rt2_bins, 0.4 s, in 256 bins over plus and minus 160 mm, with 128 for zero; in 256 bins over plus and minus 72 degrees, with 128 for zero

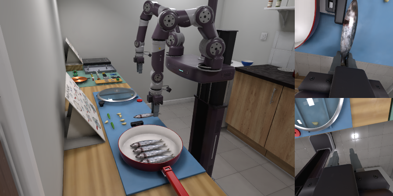R 219 -463 171, 0 1 -100, -1 -100 -1, 35. L 324 104 75, 1 0 -100, -1 -100 0, 21. Base. Camera 730 982 577, -35 -85 -39, -93 37 2

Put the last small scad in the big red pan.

0 128 128 128 128 128 128 161 165 197 135 128 128 128 225 128 128 128
